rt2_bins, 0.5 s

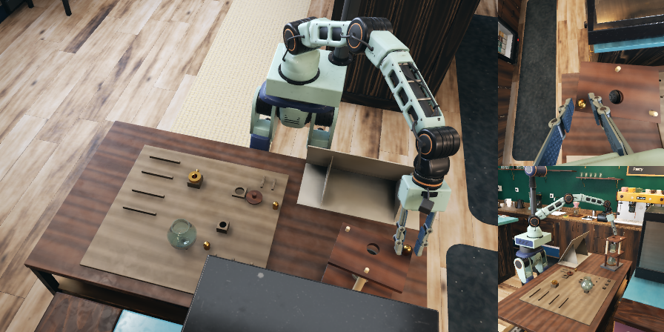R 679 385 1121, 38 7 -92, 19 -98 0, 36. Base. Camera 1271 115 2060, -61 -14 -78, -25 97 1

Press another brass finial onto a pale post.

0 116 110 157 128 130 128 189 128 128 128
